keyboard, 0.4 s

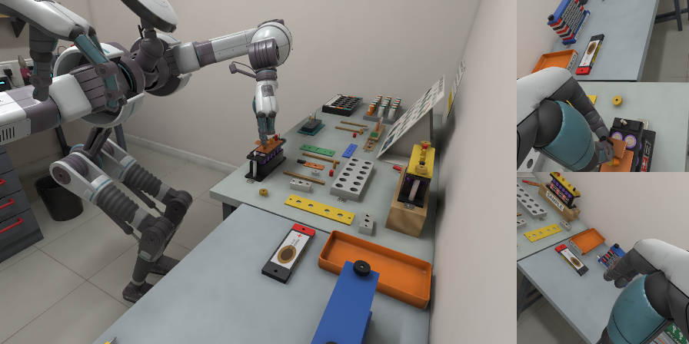R -300 136 498, 1 100 0, 98 -1 -19, 119, tips 21 -14 152, 30 130 154, 6 130 155. L 24 363 879, 1 99 11, -20 -10 97, 0, tips 21 -46 153, 24 -73 155, 9 -56 79. Base. Camera 1296, 1 49 87, 100 -2 0

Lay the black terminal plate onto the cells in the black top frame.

L> a10 f19 s10 e2
